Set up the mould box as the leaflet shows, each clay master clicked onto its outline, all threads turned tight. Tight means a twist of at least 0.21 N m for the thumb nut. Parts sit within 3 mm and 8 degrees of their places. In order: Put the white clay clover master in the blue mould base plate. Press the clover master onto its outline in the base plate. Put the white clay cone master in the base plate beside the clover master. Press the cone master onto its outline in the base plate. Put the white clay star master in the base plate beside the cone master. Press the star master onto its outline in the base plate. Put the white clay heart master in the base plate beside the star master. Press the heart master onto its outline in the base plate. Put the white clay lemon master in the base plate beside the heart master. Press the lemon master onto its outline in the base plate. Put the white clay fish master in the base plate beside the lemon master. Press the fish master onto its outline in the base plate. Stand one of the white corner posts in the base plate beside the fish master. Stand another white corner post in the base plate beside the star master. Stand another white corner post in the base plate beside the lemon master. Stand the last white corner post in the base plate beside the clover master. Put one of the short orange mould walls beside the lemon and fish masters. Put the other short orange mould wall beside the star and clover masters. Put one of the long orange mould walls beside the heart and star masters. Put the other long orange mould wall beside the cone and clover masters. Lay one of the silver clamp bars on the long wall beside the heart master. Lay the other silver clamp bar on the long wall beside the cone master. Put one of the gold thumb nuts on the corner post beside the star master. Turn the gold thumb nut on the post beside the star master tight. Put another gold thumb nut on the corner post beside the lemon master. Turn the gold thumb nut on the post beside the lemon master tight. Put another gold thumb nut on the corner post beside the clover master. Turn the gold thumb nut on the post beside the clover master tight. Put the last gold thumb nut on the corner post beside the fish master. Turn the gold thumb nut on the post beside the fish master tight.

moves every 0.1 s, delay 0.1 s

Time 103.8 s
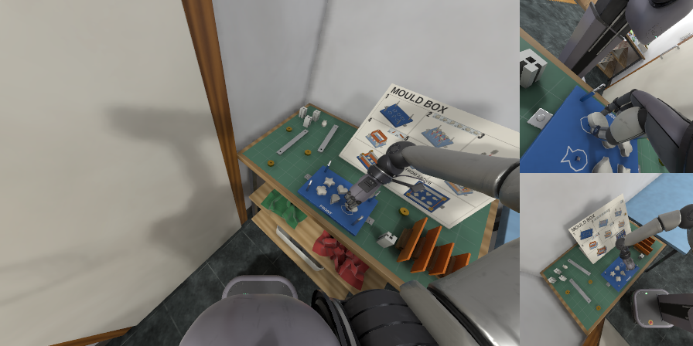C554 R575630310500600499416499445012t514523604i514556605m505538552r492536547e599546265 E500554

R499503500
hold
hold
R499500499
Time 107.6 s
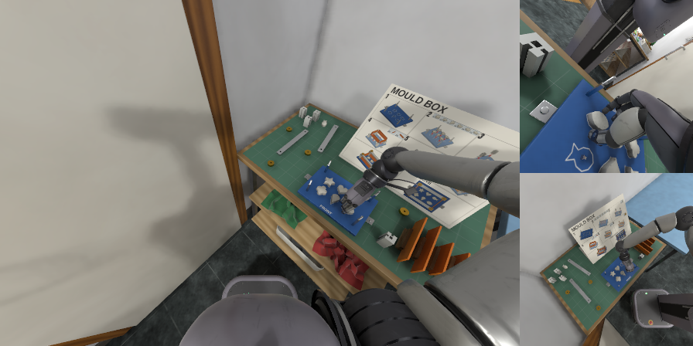C554 R575634310500600501418500443022t513516604i513563605m505536562r492534555e599547266 E500554

R491485494493500509500
R487490491489500514500
R488500492489500514500
R491507494492500511500
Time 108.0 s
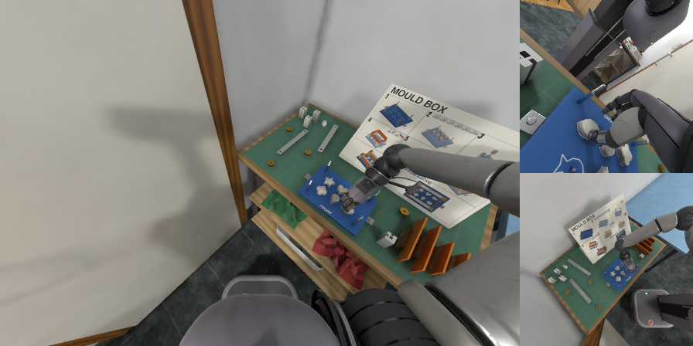C554 R572630308488599492419486443022t513516604i513563605m505536562r492534555e599549267 E500554

R495512496
R497514498
R498515498
hold
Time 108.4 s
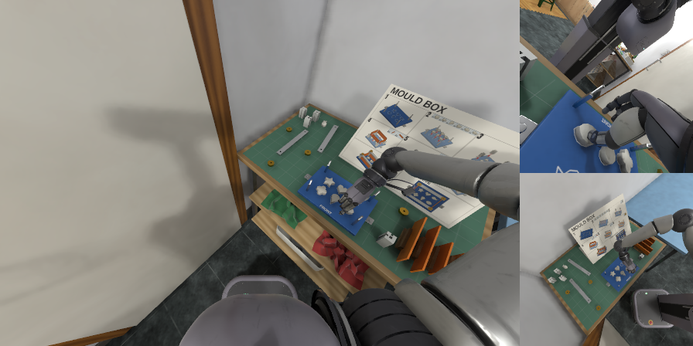C554 R571631309484598490419482444023t514514604i513563605m505536562r492534555e599551270 E500554

Rt498502501
Rt497502501
Rt497502501
hold
Rt496502501
hold
R498512497
R498502497t495502501
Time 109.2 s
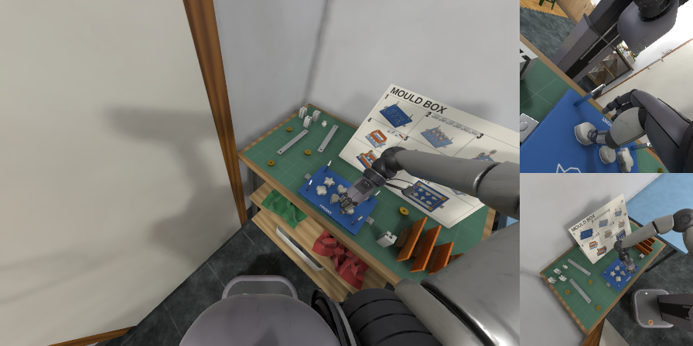C554 R571631309486599491419483444022t514515604i513563605m505536562r492534555e599550270 E500554

R497489497498500502500t495497501i499505500
R497470497501500498500t495493501i499507500
R496450498505500493500t498493500i500506500
R496441497507500489500t502495500
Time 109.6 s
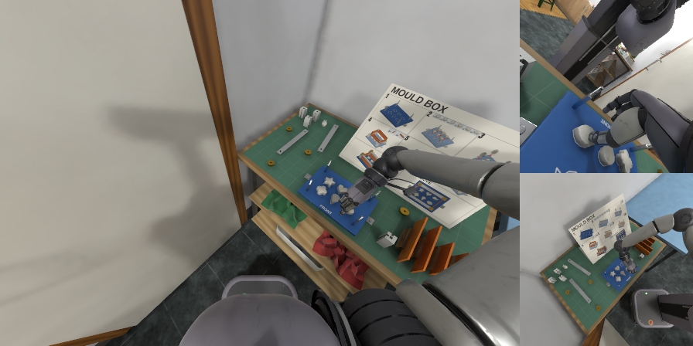C554 R570627307486599490419483444028t509511605i512568606m505536562r492534555e600546264 E500554

R497444496508500488500t503498499
R498456497506500490500
R499469499505500493500
R499481499t501500500
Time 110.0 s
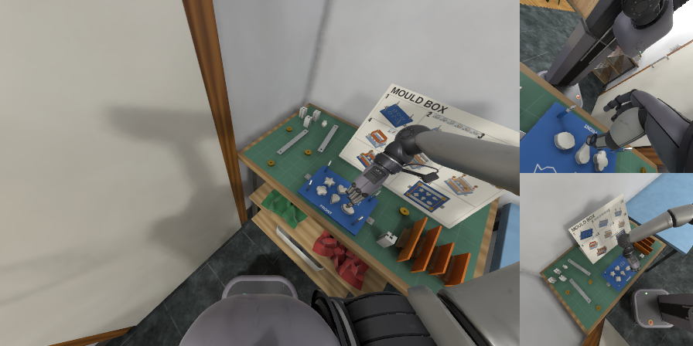C554 R570610307498600499418497443032t512508605i513570606m505536562r492534555e599538257 E500554

hold
hold
hold
hold
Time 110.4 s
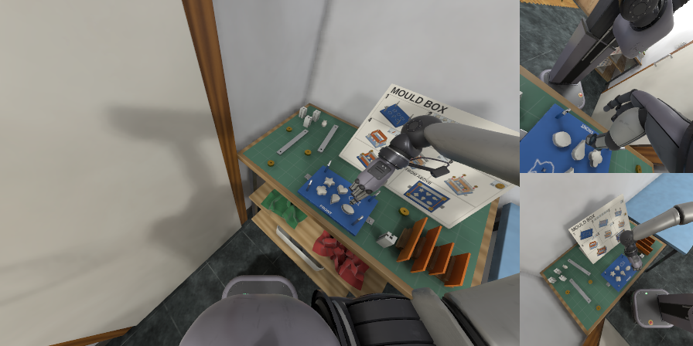C554 R570607307500600500418500443032t513508605i513570606m505536562r492534555e599537255 E500554

B501500501
B504499509
B509496523
R499500502 B516493540
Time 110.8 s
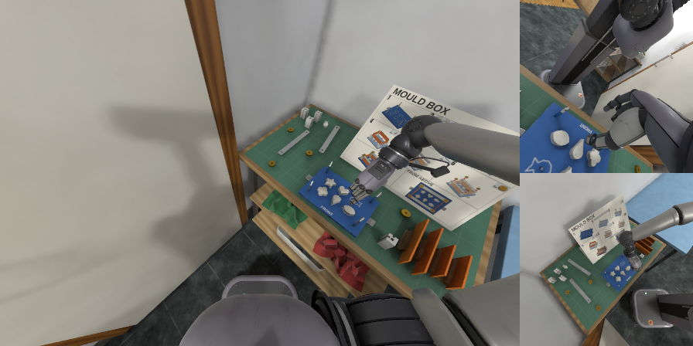C554 R570607307500600501418500443032t513508605i513570606m505536562r492534555e599537256 E500554

B522491554
B526490563
B527490568
B527490568
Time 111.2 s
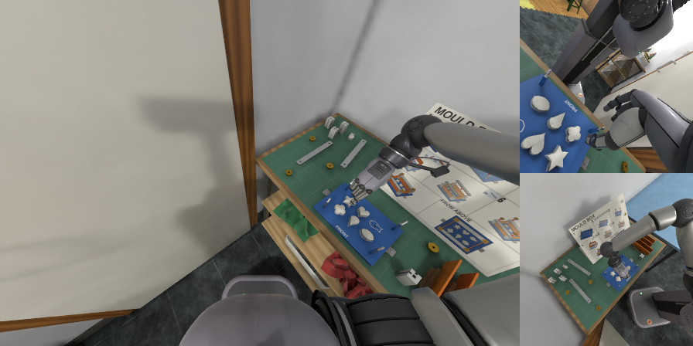C554 R570607307500600500418500443032t513508605i513570606m505536562r492534555e599537251 E500554

B525490564
B522491555
B517494543
B511496527
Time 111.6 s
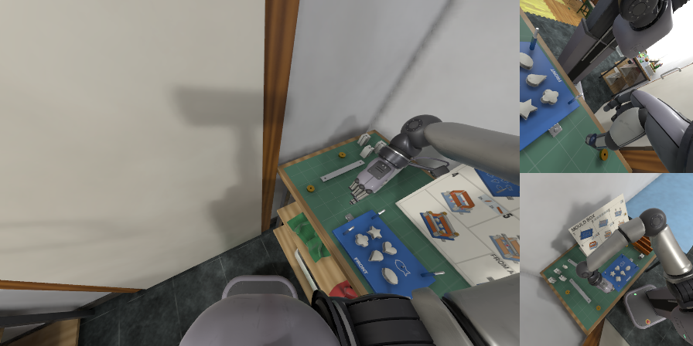C554 R570607307500600500418500443032t513508605i513570606m505536562r492534555e598537255 E500554

hold
hold
B500500500
R500499500500501499500
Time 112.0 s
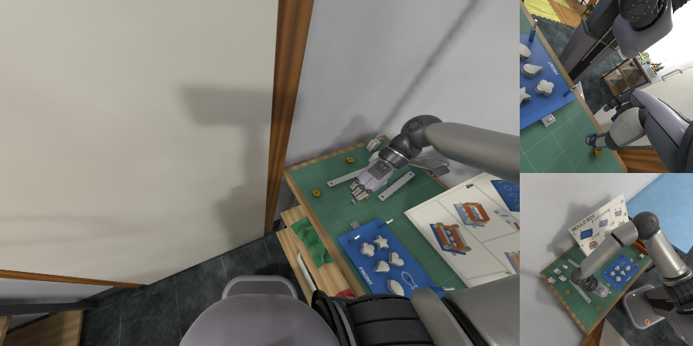C554 R570607307500600500418500443032t513508605i513570606m505536562r492534555e599537255 E500554

R502501505499503498500
R506502509499508495500e500501503
R511503513499515492500e500503504
R518504520498523488500e500504506
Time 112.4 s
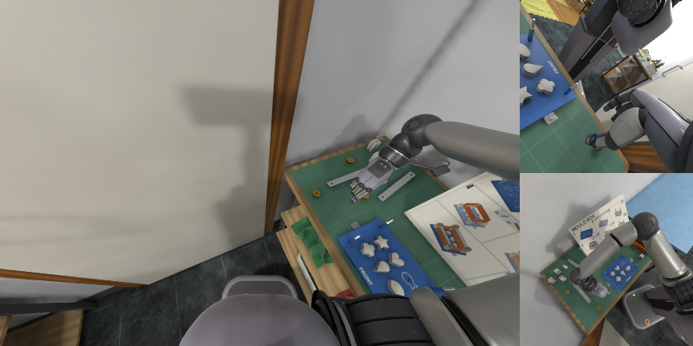C554 R572607309504600499414503449032t513508605i513570606m505536562r492534555e598537256 E500554

R524505527498531485500e500504508
R530506533498538482500e499505510
R535506537498545481500e499506512
R541506540499551480500e499507513
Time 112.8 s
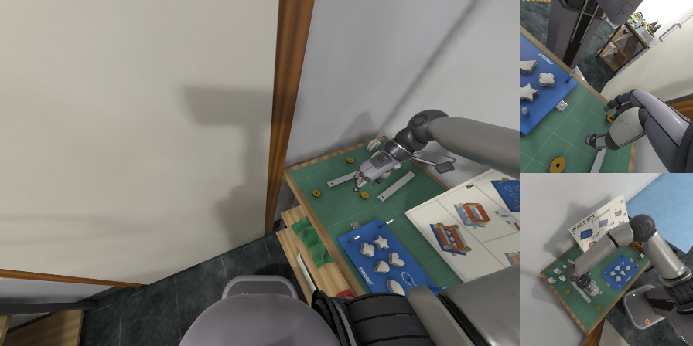C554 R581609318520598492403519483032t513508605i513570606m505536562r492534555e598538259 E500554

R545505543500557481500e499508514
R549504545502562482500e499510515
R552502546505565484500e499511515
R555500547507567486500e498512515
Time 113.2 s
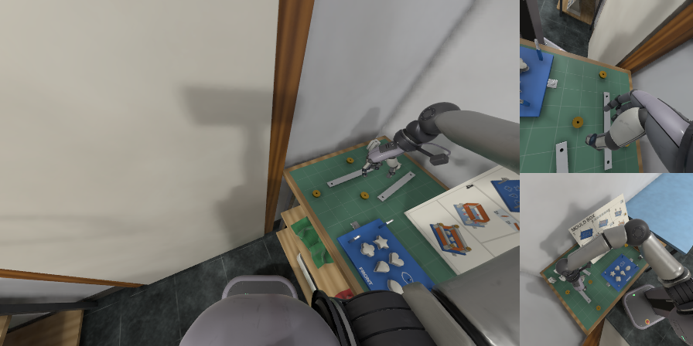C554 R596611332529593476418537543032t513508605i513570606m505536562r492534555e598541264 E500554

R557498546510568489500e498512515
R558496544513567492500e498513515
R558494540516564494500e499513513
R557492537518561496500e499514512
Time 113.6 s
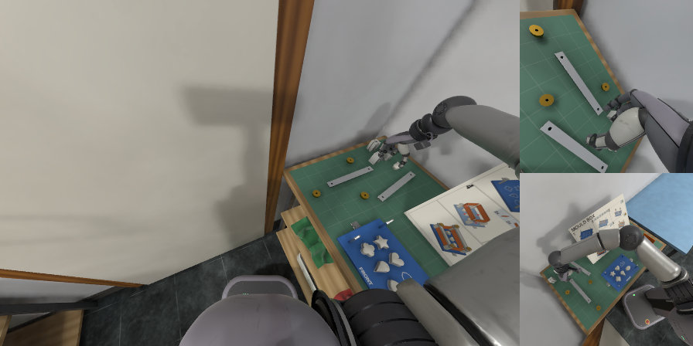C554 R614610346518593469472535589032t513508605i513570606m505536562r492534555e597545269 E500554

R555490532520556498500e500513511
R551489528520551499500e499512510
R547488523520544500500e499511509
R541488519519538500500e499509508
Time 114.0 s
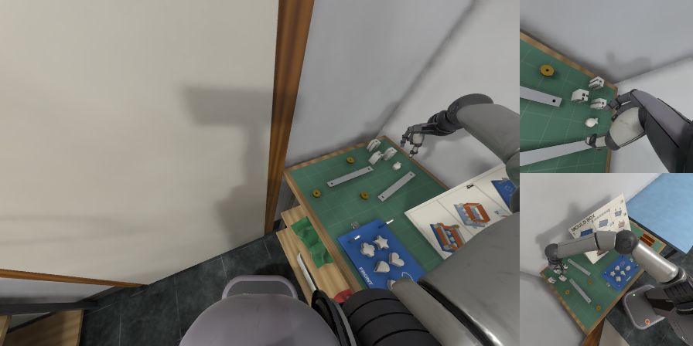C554 R628608355505598480522518596032t513508605i513570606m505536562r492534555e596548272 E500554

R534489514516531501500e499509506
R526490510513524501500e500507505
R518493507510516501500
R511495504506510500500
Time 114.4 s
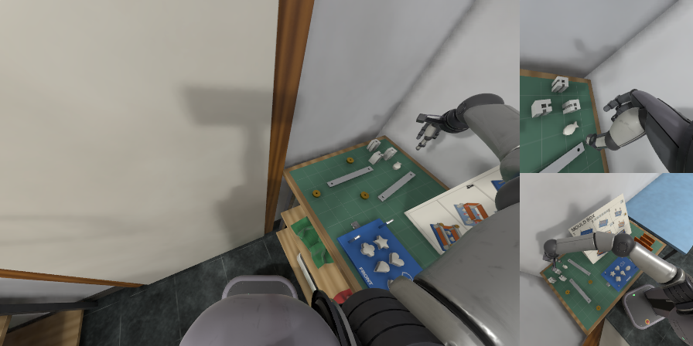C554 R639605360500600497554503584032t513508605i513570606m505536562r492534555e596551274 E500554

hold
R501498500
hold
hold
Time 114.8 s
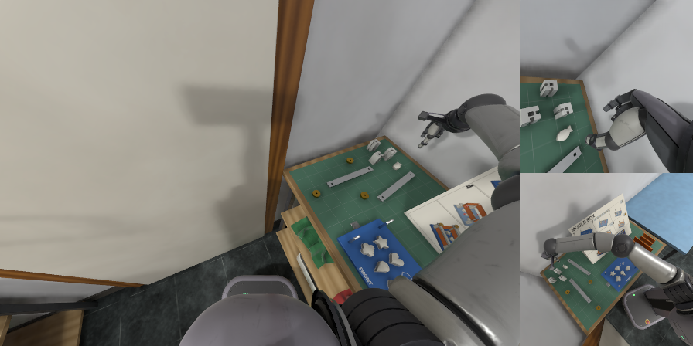C554 R641605361500600500557500582032t513508605i513570606m505536562r492534555e596552275 E500554

R499499499
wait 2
R499510499
R499524499
R499541499
R499553499
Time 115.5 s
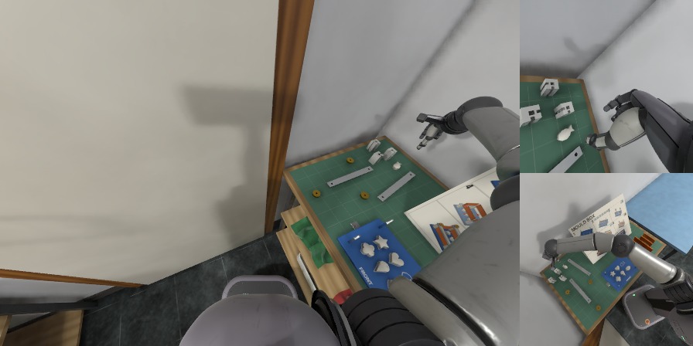C554 R641609361500600500557500582032t513508605i513570606m505536562r492534555e596554275 E500554

R499554499
R499548499
R499534499
R499522499
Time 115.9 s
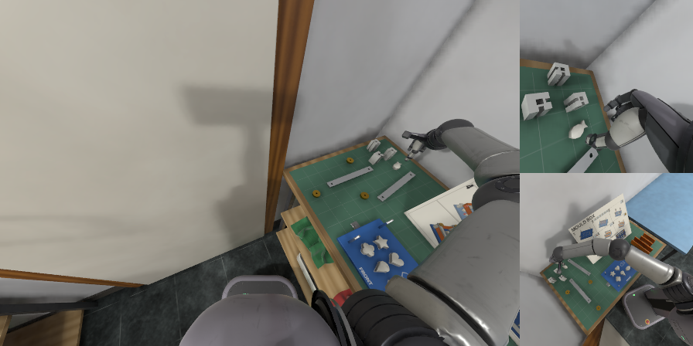C554 R641625361500600499557501582032t513508605i513570606m505536562r492534555e596560278 E500554

R499513499
R499507499
R499504499
hold
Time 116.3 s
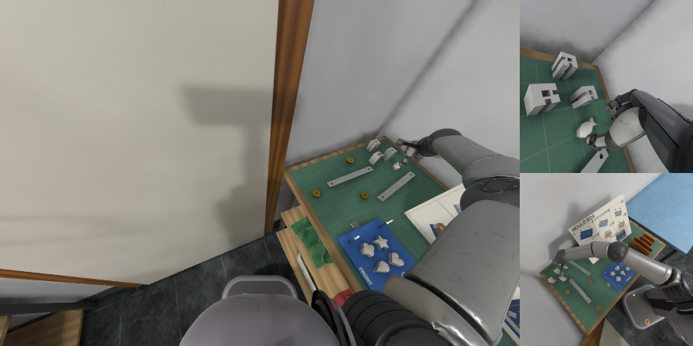C554 R641630361500600500557500582032t513508605i513570606m505536562r492534555e596562278 E500554

hold
hold
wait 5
R499507496
R500515494501501500500t500504500i500496500
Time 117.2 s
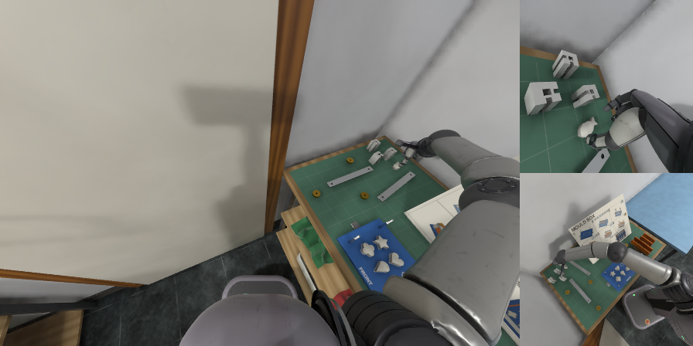C554 R641630361500600500557500582032t513508605i513570606m505536562r492534555e596562278 E500554

R500520493t500505500
R500519495i500496500
R499513498t500504500i500495500
Rt500504500i500495500
